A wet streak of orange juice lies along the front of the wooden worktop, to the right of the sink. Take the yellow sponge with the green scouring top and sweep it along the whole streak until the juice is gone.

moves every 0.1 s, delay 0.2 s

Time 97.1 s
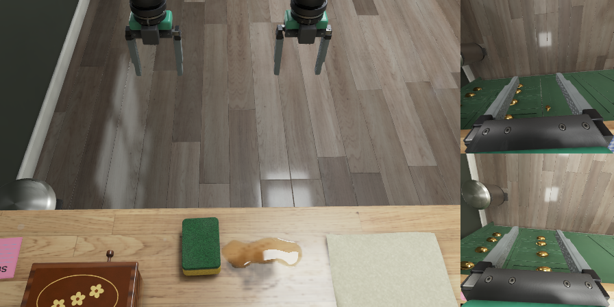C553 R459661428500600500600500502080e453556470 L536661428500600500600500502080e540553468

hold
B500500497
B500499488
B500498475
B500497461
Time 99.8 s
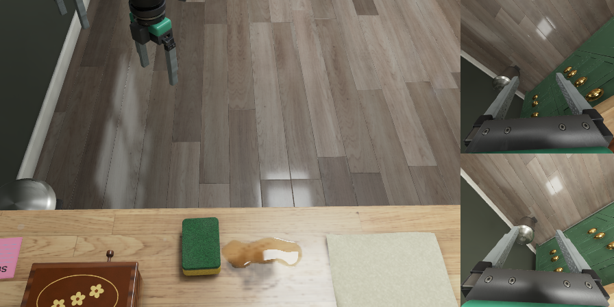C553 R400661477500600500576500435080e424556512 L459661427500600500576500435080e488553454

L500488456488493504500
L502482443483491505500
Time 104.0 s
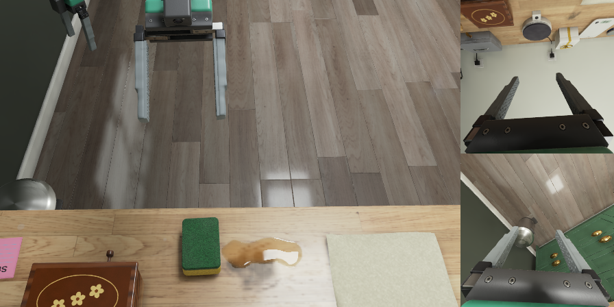C553 R400679477500600499576500435080e423572511 L484596332505542410600500506080e506573444

R499534499e500533501 L500532500e500532500
R499534499e500532500 L500532500e500532500
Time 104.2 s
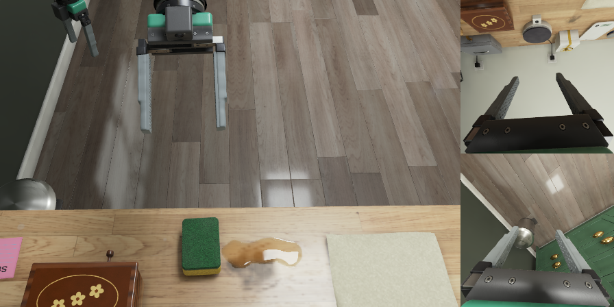C553 R400685477500600499576500435080e423577511 L484601332505542410600500506080e506577444

R500534499e500532500 L500533500e500532500
R500534499e500532500 L500533500e500532500
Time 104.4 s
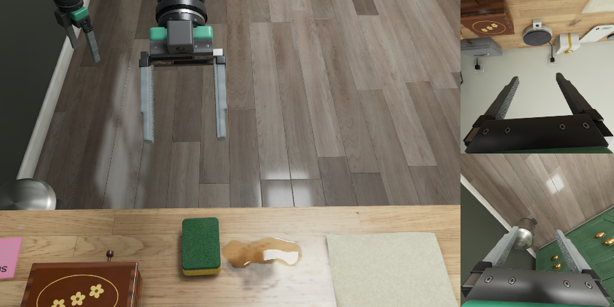C553 R400690477499600499576500435080e423582511 L484606332505542410600500506080e506582444

R500534499e500532500 L500533500e500532500
R499534499e500533501 L500533500e500532500
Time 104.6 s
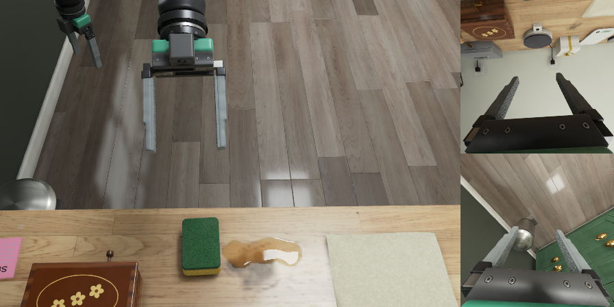C553 R400695477499600499576500435080e423587511 L484611332505542410600500506080e506587444

R499534499e500533501 L500533500e500532500
R499534499e500533501 L500533500e500532500
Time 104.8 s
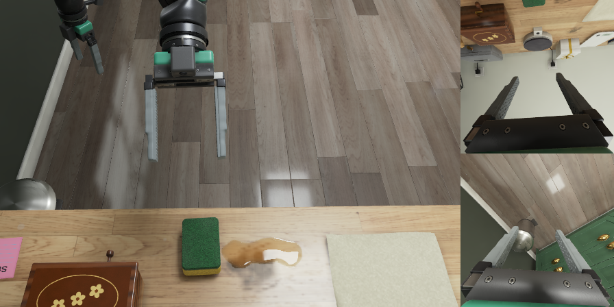C553 R400700477500600499576500435080e423592511 L484616332505542410600500506080e506592444

R499534499e500532500 L500532500e500532500
R499533499e500532500 L500532500e500532500
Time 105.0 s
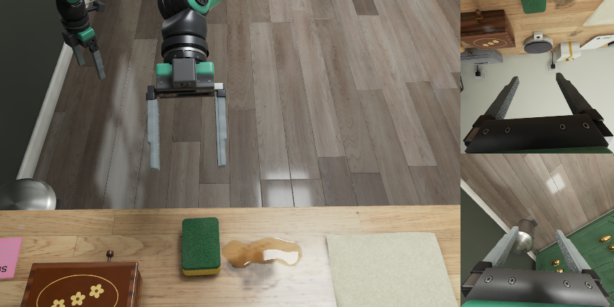C553 R400705477500600499576500435080e423597511 L484621332505542410600500506080e506597444

R499534499e500532500 L500532500e500532500
R499533499e500532500 L500532500e500532500
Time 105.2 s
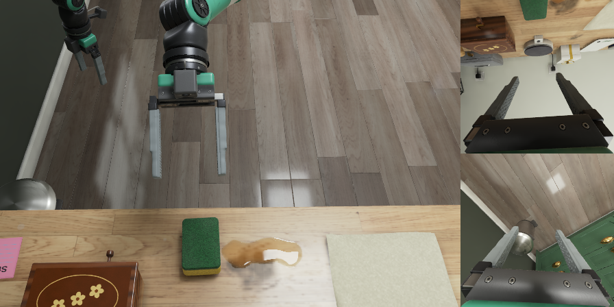C553 R400710477500600499576500435080e423602511 L484626332505542410600500506080e506602444

R500533499e500532500 L500532500e500532500
R500534499e501532500 L500533501e500532500
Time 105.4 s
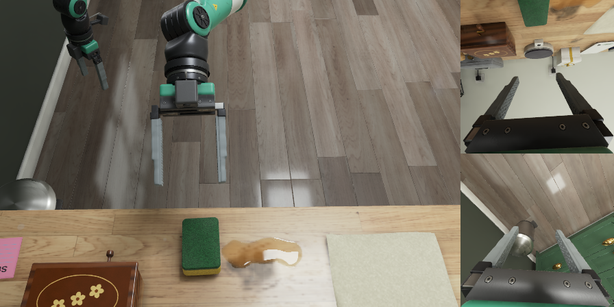C553 R400715477500600499576500435080e423607511 L484631332505542410600500506080e505607444

R500534499e501533501 L500533500e500532500
R500534499e500532501 L500533500e500532500
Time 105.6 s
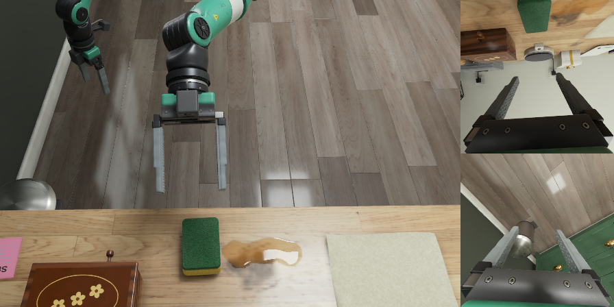C553 R400719477500600499576500435080e423612511 L484636332505542410600500506080e505612444

R499534499e500532501 L500533500e500532500
R499533499e500532500 L500531500e500532500
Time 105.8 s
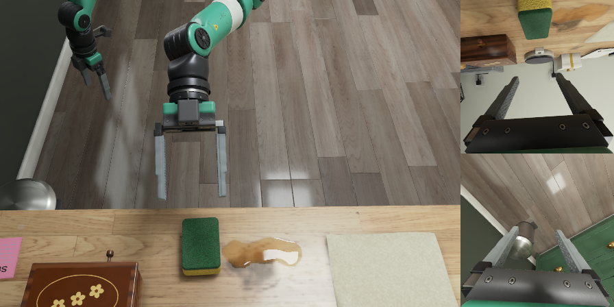C553 R400724477500600499576500435080e423617511 L484641332505542410600500506080e506618444

R499530499e500533501 L500528500e500532500
R499526499e504536506 L500524500e500530500
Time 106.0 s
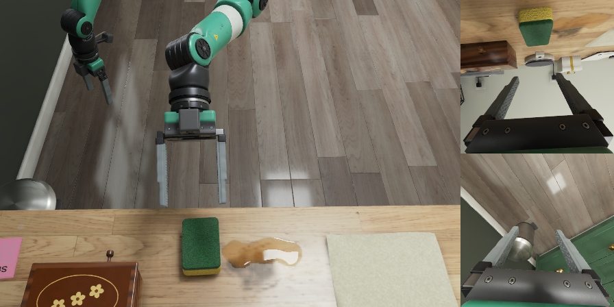C553 R400729477500600499576500435080e423622511 L484646332505542410600500506080e505622444

R500520499e504530506 L500519500e500523500
R500514500e503521505 L500513500e500516500
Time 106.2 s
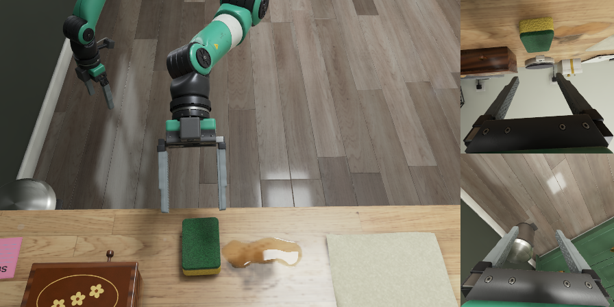C553 R400734477500600499576500435080e423627511 L484650332505542410600500506080e505627444

Re501510502 L500508500
hold
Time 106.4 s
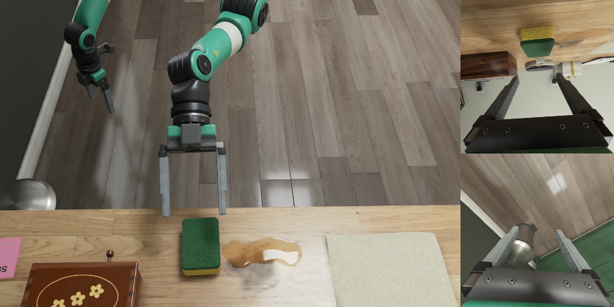C553 R400738477500600500576500435080e423632512 L484654332505542410600500506080e505632443

hold
hold
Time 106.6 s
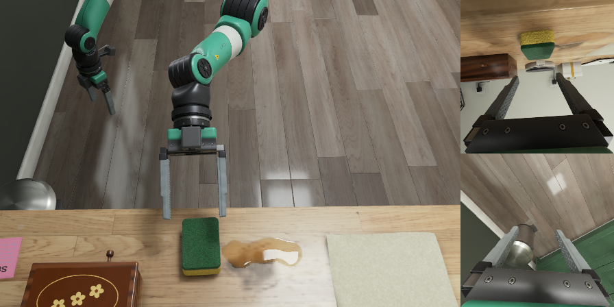C553 R400739477500600500576500435080e424634512 L484655332505542409600500506080e505634443

hold
L501507497503500500500
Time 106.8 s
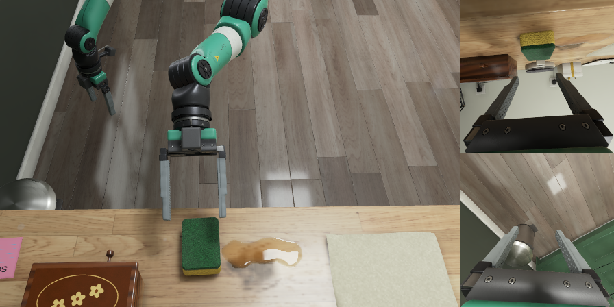C553 R400740477500600500576500435080e424635512 L484655332505542410600500506080e505634443

L502515494506500500500
L504526488510499501500
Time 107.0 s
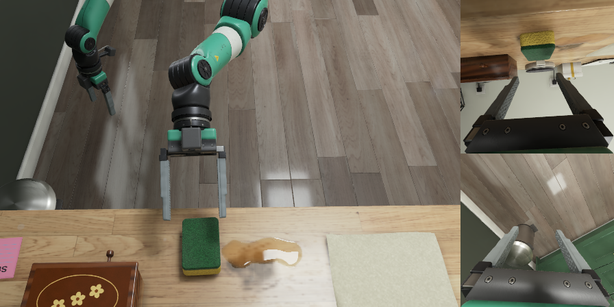C553 R400740477500600500576500435080e424635512 L484655332505542410600500506080e505634443

L505534484513499501500
L505535485512499501500
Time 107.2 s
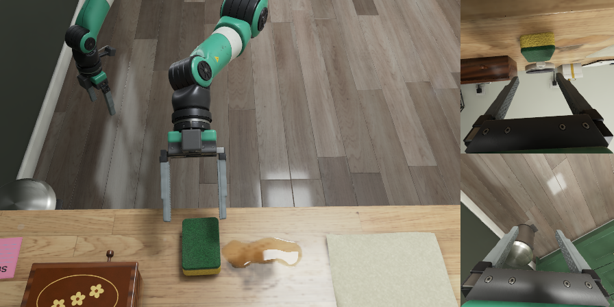C553 R400740477500600500576500435080e424635512 L484657332505544410600500506080e505633442

L504533489511500501500
L502527495509501501500
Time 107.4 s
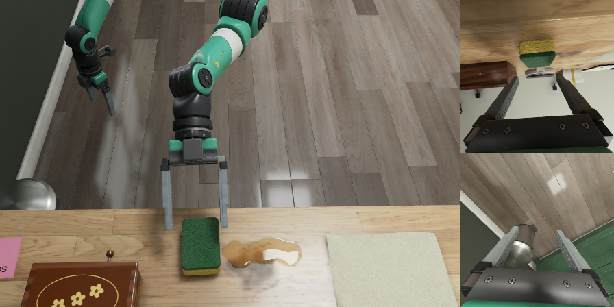C553 R400740477500600500576500435080e424635512 L484661329505549413600500506080e505630439

L501522498507501501500
L500514499505500500500
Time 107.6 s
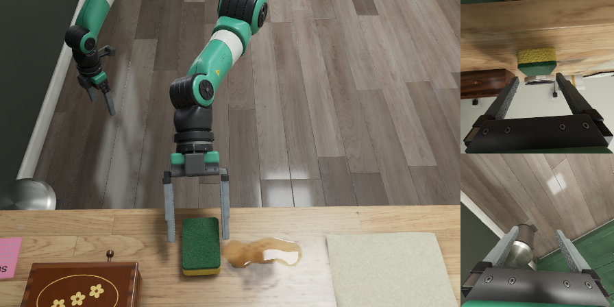C553 R400740477500600500576500435080e424635512 L485667327506555416600500506080e504625435

L500508500503500500500
hold
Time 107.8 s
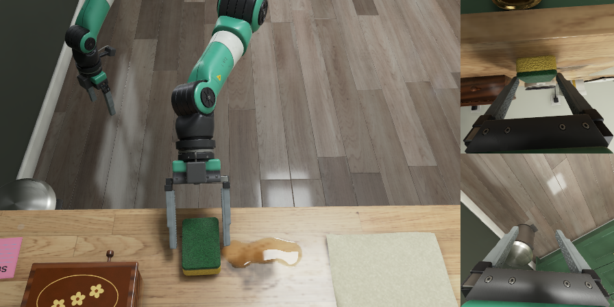C553 R400740477500600500576500435080e424635513 L485670327505558419600500506080e504622433

L500501501501500500466
L500501500
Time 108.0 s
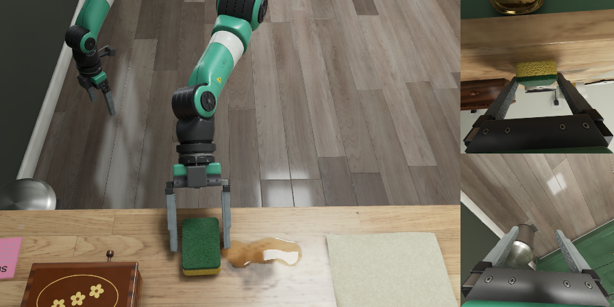C553 R400740477500600500576500435080e424635513 L485672326505560420600500506080e504620431

hold
hold
